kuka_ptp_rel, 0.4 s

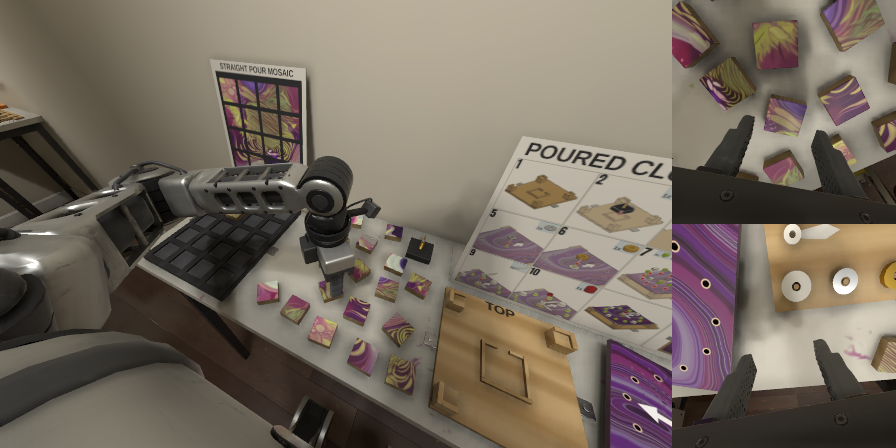R joints 70 107 -83 108 -88 77 -5, 269 -525 61, 0 1 -100, 11 -99 -1, 58. L joints 63 45 -70 128 75 -101 32, 330 148 59, 0 0 -100, -71 -70 0, 58. Torso joints 376. Base. Head 25 44. Camera 114 35 433, 65 30 -69, 42 -91 0

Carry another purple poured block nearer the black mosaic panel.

R: PTP_REL {A1 1.19, A2 -0.01, A3 -2.62, A4 -21.16, A5 4.62, A6 0.43, A7 -6.36}
L: PTP_REL {A1 -0.03, A2 0.02, A3 -0.01, A4 -0.03, A5 -0.03, A6 0.04, A7 -0.05}
